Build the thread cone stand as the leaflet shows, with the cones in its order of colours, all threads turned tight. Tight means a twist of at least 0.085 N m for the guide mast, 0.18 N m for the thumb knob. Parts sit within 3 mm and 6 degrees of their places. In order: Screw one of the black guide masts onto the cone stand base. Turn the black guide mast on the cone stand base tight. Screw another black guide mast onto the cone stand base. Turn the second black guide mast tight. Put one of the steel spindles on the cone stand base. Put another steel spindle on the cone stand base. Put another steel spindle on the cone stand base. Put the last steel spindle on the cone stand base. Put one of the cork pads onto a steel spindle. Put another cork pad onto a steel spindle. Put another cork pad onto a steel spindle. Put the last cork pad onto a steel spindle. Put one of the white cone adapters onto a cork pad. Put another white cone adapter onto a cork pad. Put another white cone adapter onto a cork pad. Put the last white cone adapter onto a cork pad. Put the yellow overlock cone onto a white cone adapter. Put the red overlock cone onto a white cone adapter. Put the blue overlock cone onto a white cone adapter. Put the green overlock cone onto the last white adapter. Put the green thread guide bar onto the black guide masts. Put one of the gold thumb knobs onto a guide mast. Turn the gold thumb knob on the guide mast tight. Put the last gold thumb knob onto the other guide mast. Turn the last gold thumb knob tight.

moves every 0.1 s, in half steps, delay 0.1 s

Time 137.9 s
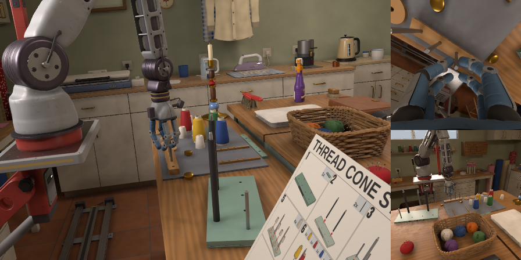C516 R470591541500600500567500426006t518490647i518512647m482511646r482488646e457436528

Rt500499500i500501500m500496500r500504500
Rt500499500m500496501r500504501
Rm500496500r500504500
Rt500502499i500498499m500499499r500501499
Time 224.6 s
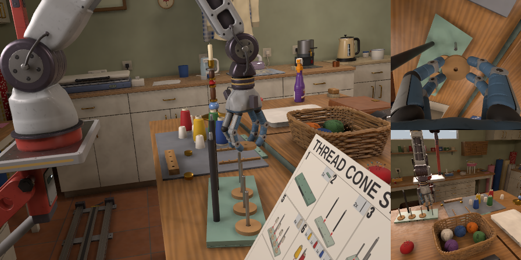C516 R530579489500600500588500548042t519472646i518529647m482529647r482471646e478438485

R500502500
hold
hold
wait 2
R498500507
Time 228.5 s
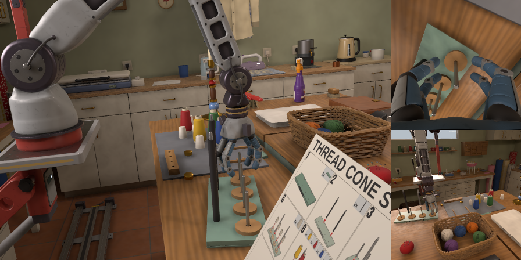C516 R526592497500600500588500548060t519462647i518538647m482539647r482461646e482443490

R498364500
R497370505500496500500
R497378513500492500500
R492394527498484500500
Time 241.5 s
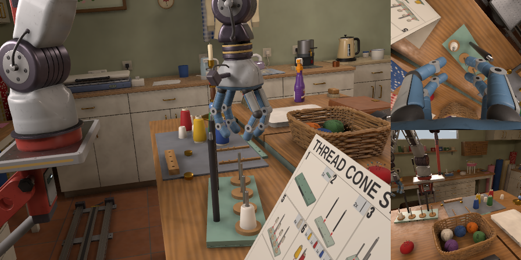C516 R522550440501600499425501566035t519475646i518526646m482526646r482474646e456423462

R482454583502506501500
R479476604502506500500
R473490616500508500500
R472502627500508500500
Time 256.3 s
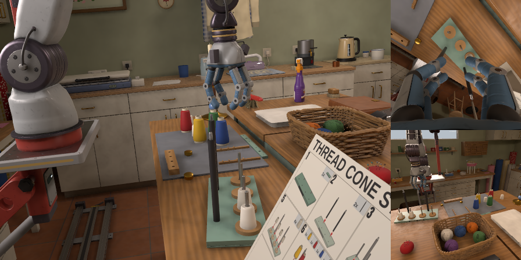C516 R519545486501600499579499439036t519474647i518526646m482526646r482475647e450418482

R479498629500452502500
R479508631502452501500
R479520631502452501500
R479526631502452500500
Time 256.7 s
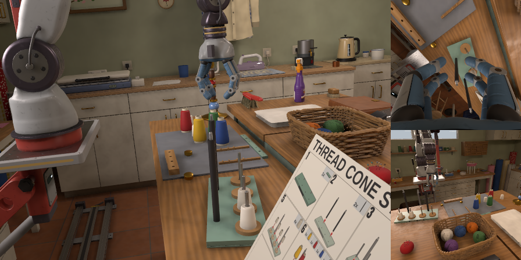C516 R514547512500600500595500469036t519474647i518526646m482526646r482475647e449418493

R479532631500452500500
R477534631502452500500
R478538633502452501500
R478536633502452500500
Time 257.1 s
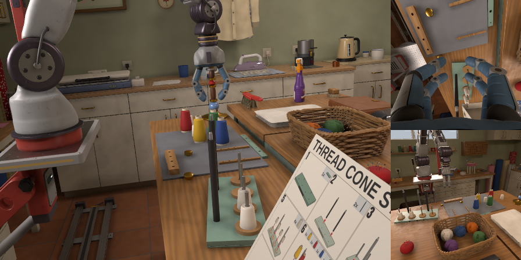C516 R510553538500600500600500503036t519474647i518526646m482526646r482475647e452423506

R480536633500452500500
R477534631502452500500
R479536631502452501500
R477536631502452500500
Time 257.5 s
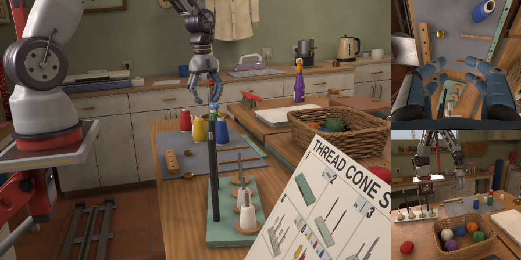C516 R505560565500600500593500536036t519474647i518526646m482526646r482475647e455431522

R478536633500452500500
R477536631500452500500
R479536631502452500500
R477536631502452500500
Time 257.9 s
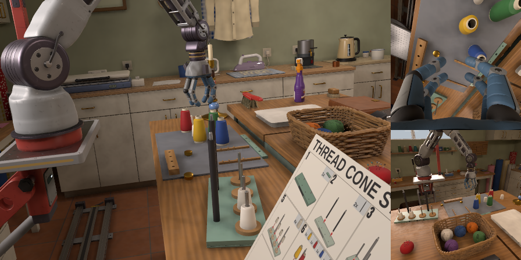C516 R501568592500600499576500565035t519474647i518526646m482526646r482475647e455442539

R477536631502452500500
R479538629500452500500
R481544620502456500500
R482552608502460500500
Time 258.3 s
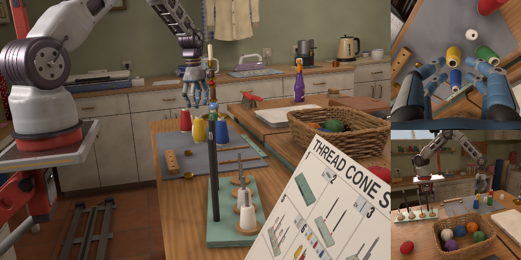C516 R497576618500600499551500586035t519474647i518526646m482526646r482475647e454457554

R485564580502470501500
R491572556500478500500
R497568530
R498552515502496500500
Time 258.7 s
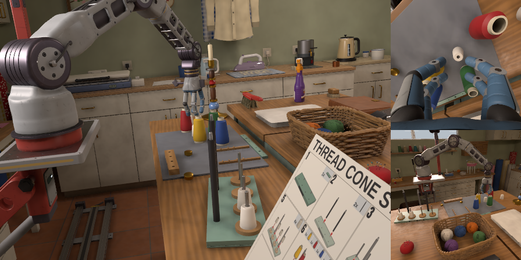C516 R494590631500600499536501593035t519474647i518526646m482526646r482475647e454473564

R501530504
R500516500
R500506500
hold
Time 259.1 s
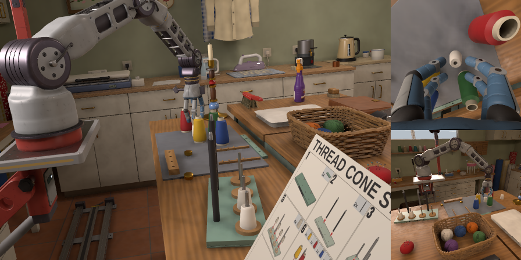C516 R494593631500600500536500593035t519474647i518526646m482526646r482475647e455476564

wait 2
R498506500
R498514500
R496536501
R496552501
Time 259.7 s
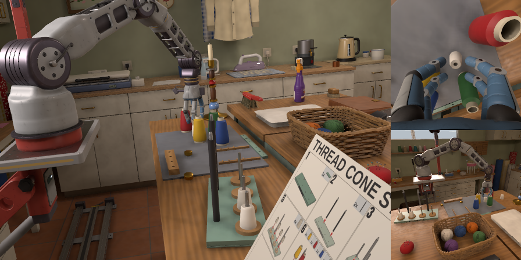C516 R494595631500600500536500593035t519474647i518526646m482526646r482475647e455478565

R496560501500498500500
R500552500
R500534500
R500516500
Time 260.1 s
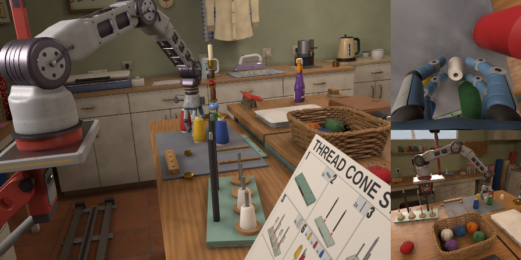C516 R494606631500600500535500594035t519474647i518526646m482526646r482475647e456485567

R500504500
hold
hold
hold
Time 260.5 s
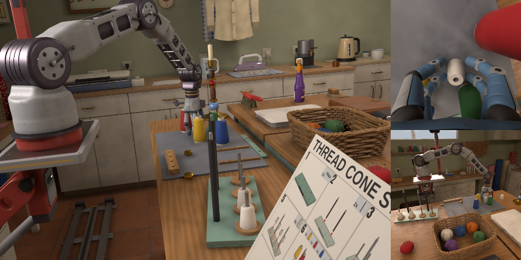C516 R494607631500600500535500594035t519474647i518526646m482526646r482475647e456485567

Rt500504500i500497501m500497501r500504500
Rt500506500i500496501m500496501r500506500
Rt500506499i500495500m500495500
Rt500506500i500494500m500494500r500506500
Rt500505500i500494500m500494500r500506500
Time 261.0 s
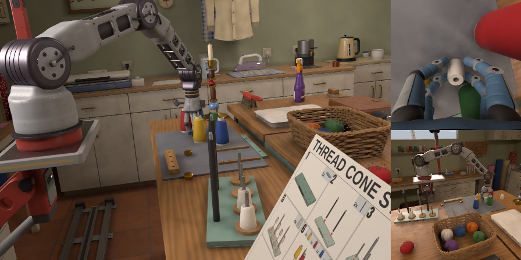C516 R494607631500600500535500594024t519481647i518521647m482521647r482481647e456485567

Rt500505500i500495500m500495500r500506500
Rt500505500i500494500m500494500r500506500
Rt500505500i500494500m500494500r500506500
Rt500505500i500499499m500499499r500501499
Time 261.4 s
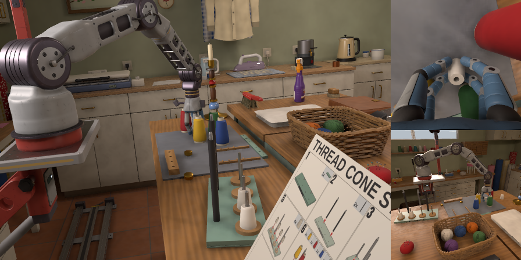C516 R494607631500600500535500594013t519487647i518516647m482516648r482485648e456485567

Rt500502499i500495498m500495498r500506497
Rt500505497i500490496m500490496r500511495
Rt499508496i500485494m500484494r500516494
R500498500
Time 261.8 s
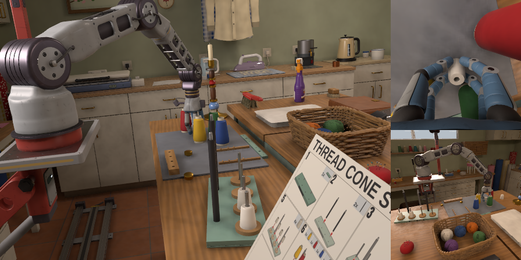C516 R494607631500600500535500594008t519489646i518513646m482514646r482488646e456485567

R500494500
R500480500
R500458500
R501430498500502500500
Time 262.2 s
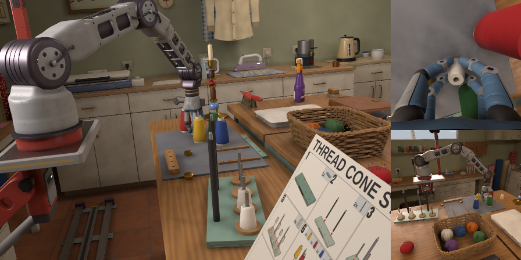C516 R493604631500600500535500594008t519489646i518513646m482514646r482488646e456482567

R502404493500504500500
R503394481500508500500
R506394466500512500500
R510410442498520500500
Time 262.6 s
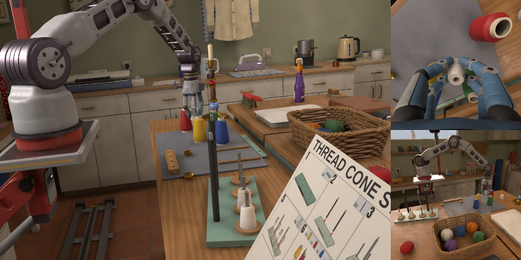C516 R494584627500600501540499592008t519489646i518513646m482514646r482488646e454467561

R513424420498526500500
R516440401500534500500
R521448386500540500500
R523456377500542502500
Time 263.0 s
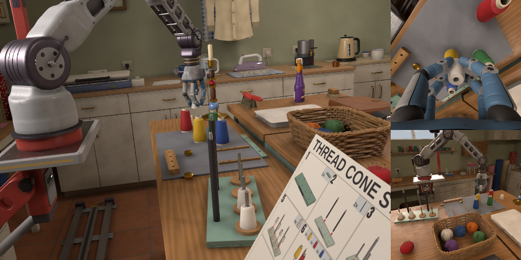C516 R498569605501600501562499578008t519489646i518513646m482514646r482488646e454449548

R522458375499544502500
R522460373498544500500
R522460375498544500500
R522460373498544500500
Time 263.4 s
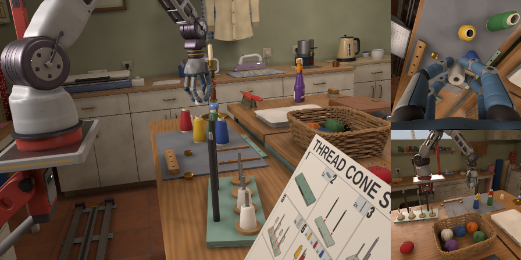C516 R502562583500600501581500559007t519489646i518513646m482514646r482488646e454436532

R522460373498544500500
R522458373498544500500
R522460373500544500500
R522460373500544500500
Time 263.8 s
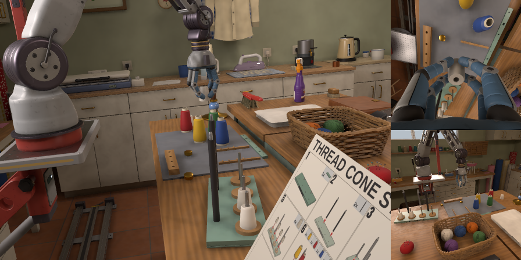C516 R506554558500600501595500531007t519489646i518513646m482514646r482488646e452426516

R522460373498544500500
R524462372498544500500
R524466372498544500500
R522472373498544500500
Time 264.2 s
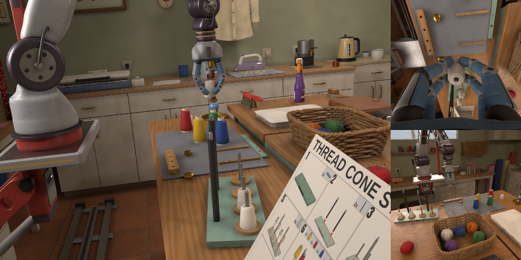C516 R511546532500600501600500501007t519489646i518513646m482514646r482488646e448419501

R522478373498544500500
R522488373498544499500
R522500373498544500500
R522510375498542500500
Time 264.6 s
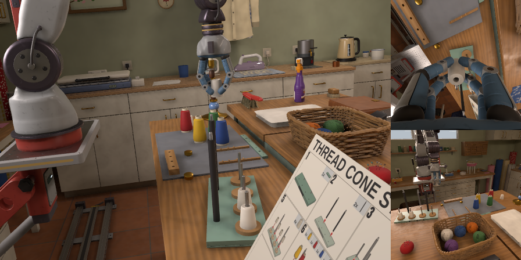C516 R515544506500600500595500470007t519489646i518513646m482514646r482488646e447417490

R523520377500542500500
R520534384500540498500
R519550394498536499500
R515568414498530500500t500508497i500489496
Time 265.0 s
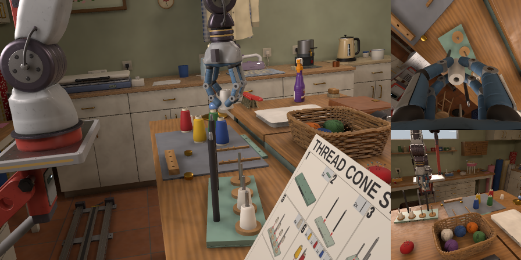C516 R519550483500600501583500445007t519489646i518513646m482514646r482488646e453419480

R512582433498522500500
R509592452500516500500
R505596472500510498500
R502588485
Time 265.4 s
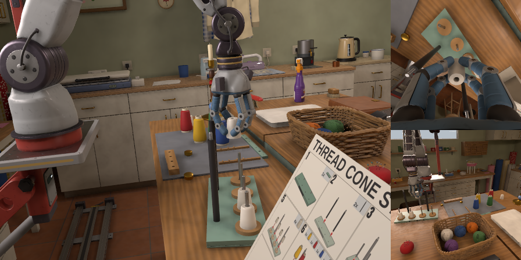C516 R522568472500600501576501435007t520490646i518513646m482513646r482489646e467428475

R501568496
R500544498
R500522500
R500510500
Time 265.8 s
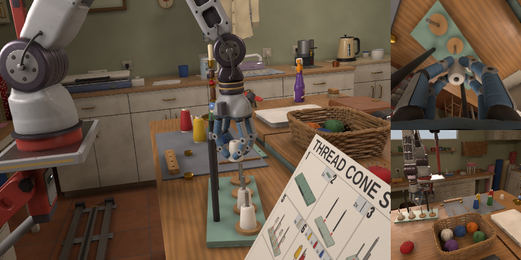C516 R521578471500600500575500434007t520490646i518513646m482513646r482489646e474433474

R502502500500502500500
hold
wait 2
R501500504
R504502509
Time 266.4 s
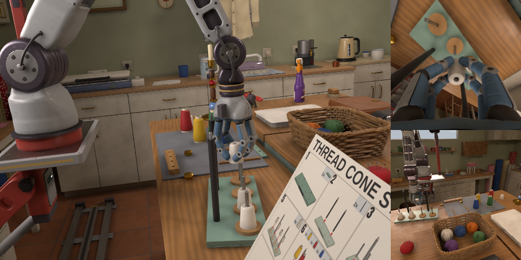C516 R522578471500600500575500434007t520490646i518513646m482513646r482489646e474434474

R513504519
R518506524
R516510523
R510514514
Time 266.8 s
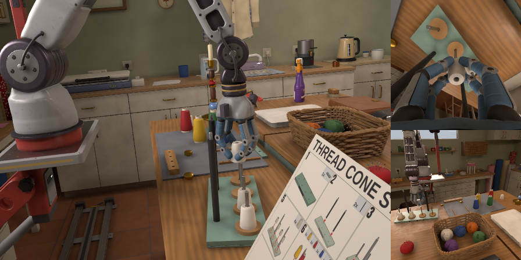C516 R524579475500600500575500434007t520490646i518513646m482513646r482489646e476435477

R503514505
R502518501
R500534500
R500552500
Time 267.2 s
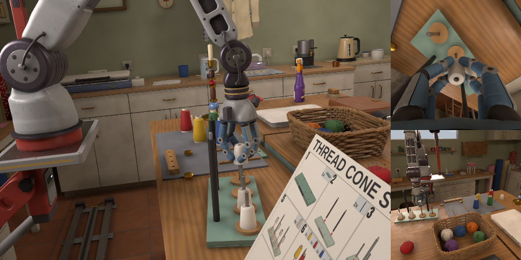C516 R525583476500600500575500434007t520490646i518513646m482513646r482489646e479438477

R498566500t498508496i501488495m501487495r501512495
R500574500
R500570500
R500554500
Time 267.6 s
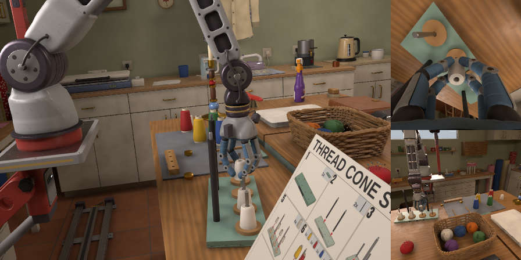C516 R525596476500600500575500434007t519490646i518513646m482513646r482489646e487448477

R500532500
R500516500
hold
hold
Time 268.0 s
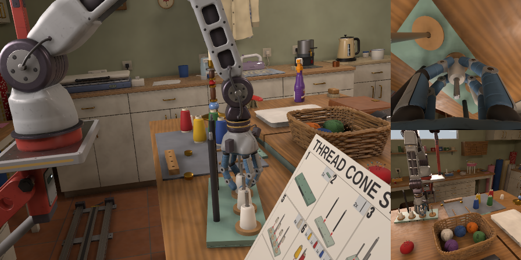C516 R525602476500600500575500434007t519490646i518513646m482514646r482489646e490451477

R500500500
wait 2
R500502500t500504498i500494498m501493498r501506498
Rt500501500i500499500m500499500r500501500
R500502500t500499500i500501500m500501500r500499500
hold
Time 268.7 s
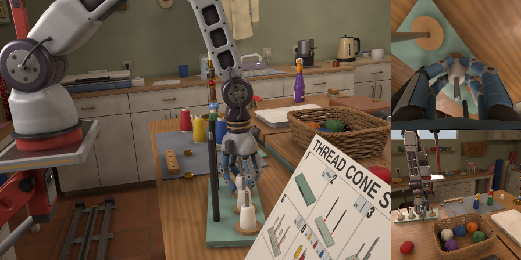C516 R525602476500600500575500434010t519489646i518514646m482515647r482487647e490452477

Rt500499500i500501500m500501500r500499500
Rt500499500i500501500m500501500r500499500
R500496500t499494500i500505500m500505500r500494500
R500488500t499489500i500510500m500510500r500489500
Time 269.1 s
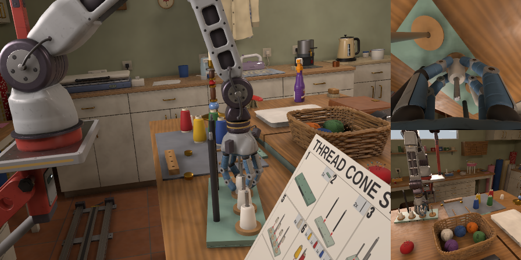C516 R525602476500600500575500434014t519486646i518516646m482517647r482485647e490451477

R500466500t499487500i500514499m500513499r500486499
R500440500t500492500i500508500m500507500r500492500
R500406500i500502500m500502500
R500382500
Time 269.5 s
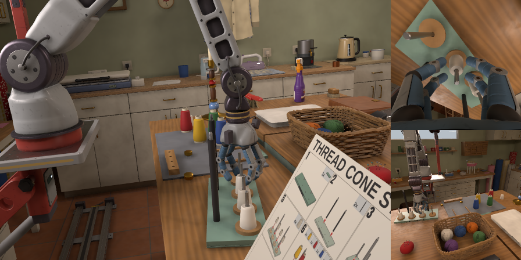C516 R525591476500600500575500434036t519475646i518527646m482527646r482474646e483443477

R500368500
R499366502
R498372509
R496382517
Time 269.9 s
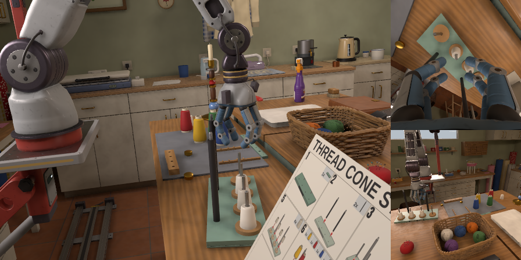C516 R525565477501600500575500434035t519475646i518526646m482526646r482474647e466427478

R494402533
R491422548
R490452568
R486476586
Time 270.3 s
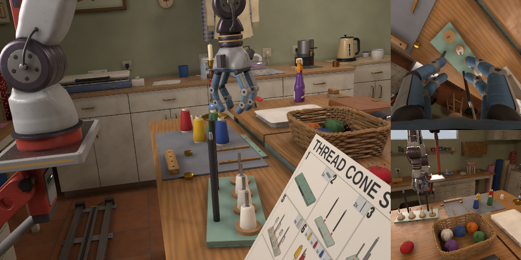C516 R523548486500600500575500434035t519475646i518526646m482526646r482474647e455420482

R481500606
R478516617
R478530627
R477534630
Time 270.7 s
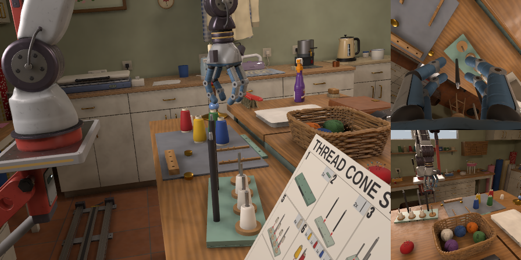C516 R518551512500600500575500434035t519475646i518526646m482526646r482474647e454421492

R478536633
R478538633
R476538634
R475538632
